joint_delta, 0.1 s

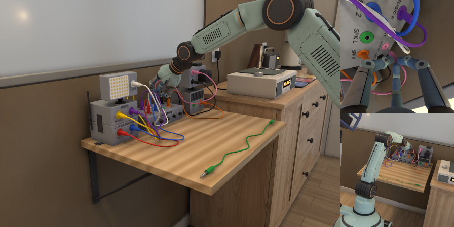R joints 7 22 80 -5 16 1, 745 -102 118, 73 -14 -66, 67 0 74, 7, tips 0 -18 146, 10 3 144, -6 1 142. Torso joints 22. Base. Camera 17 776 348, 58 -77 -28, -80 -60 0

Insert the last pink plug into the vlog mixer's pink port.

R502499528502453491493i491499496m509499495 B500500500
